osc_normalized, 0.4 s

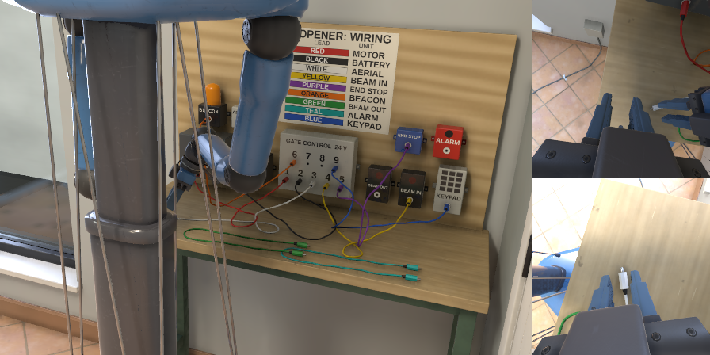R 355 186 60, -21 42 -88, 89 45 0, 27. L 369 310 184, 39 0 -92, 1 -100 0, 27. Base. Camera -986 -597 699, 89 32 -34, 35 -94 3

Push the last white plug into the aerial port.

[0.005, -0.014, -0.054, 0.000, 0.000, 0.000, 0.43, 0.000, 0.000, 0.000, 0.000, 0.000, 0.000, 0.43, 0.000, 0.000, 0.000]
